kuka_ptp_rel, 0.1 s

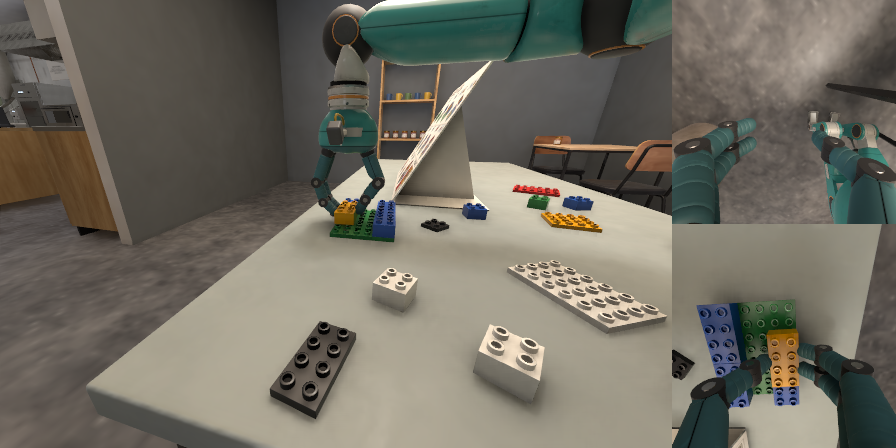R joints 100 70 -65 102 88 -89 3, 536 -227 33, 0 -1 -100, 61 80 -1, 25, tips 0 -21 145, 12 21 146, -12 21 146. L joints 136 125 -83 132 -66 100 -52, 331 392 195, 0 0 -100, 0 -100 0, 60, tips 0 39 145, 12 -38 147, -12 -38 147. Torso joints 310. Base. Camera 171 -39 151, 85 -39 -35, -42 -91 0

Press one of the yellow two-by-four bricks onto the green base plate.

R: PTP_REL {A1 -0.12, A2 -0.04, A3 -0.04, A4 0.02, A5 -0.11, A6 0.11, A7 0.03}
R: GRIP(10.7)
